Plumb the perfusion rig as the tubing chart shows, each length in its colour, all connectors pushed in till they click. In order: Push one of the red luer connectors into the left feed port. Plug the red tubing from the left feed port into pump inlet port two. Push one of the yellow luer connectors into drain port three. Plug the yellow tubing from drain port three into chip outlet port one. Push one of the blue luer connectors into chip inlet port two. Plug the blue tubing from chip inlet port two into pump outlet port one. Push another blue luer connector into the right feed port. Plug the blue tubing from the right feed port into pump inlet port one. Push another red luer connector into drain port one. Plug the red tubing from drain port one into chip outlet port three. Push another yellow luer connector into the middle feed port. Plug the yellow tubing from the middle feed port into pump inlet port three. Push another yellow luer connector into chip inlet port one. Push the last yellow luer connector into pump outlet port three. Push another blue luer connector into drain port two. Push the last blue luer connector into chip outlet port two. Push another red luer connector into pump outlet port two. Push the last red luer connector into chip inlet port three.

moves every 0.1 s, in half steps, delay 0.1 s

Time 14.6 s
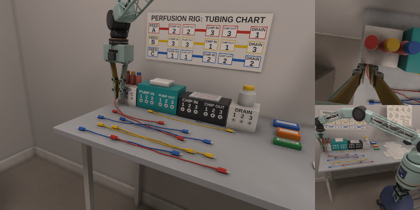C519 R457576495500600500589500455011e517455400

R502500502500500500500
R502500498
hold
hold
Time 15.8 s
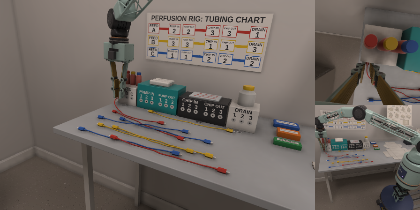C519 R456574493499600499589500455019e518453400

R545474444500526498500
R565488432500546498500
R578496424500566500500
R589502418498578500500
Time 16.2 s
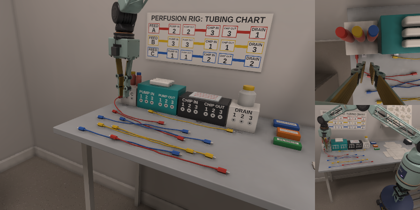C519 R466570482499600501575501434019e522433394

R593502413496584499500
R591504413496588499500
R592504411495588497500
R593504413495584497500
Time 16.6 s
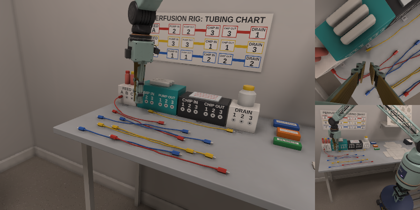C519 R485571464498600502524503403019e531411386

R586504420493576497500
R575506428493562497500
R565510440495542497500
R553514452495524497500
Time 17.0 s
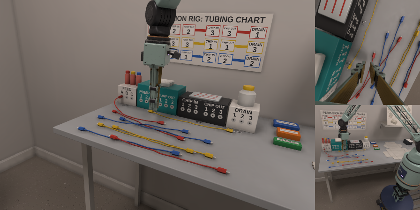C519 R502572448498600502474501403019e539398380

R539514465
R523512480
R508504490
R502502498
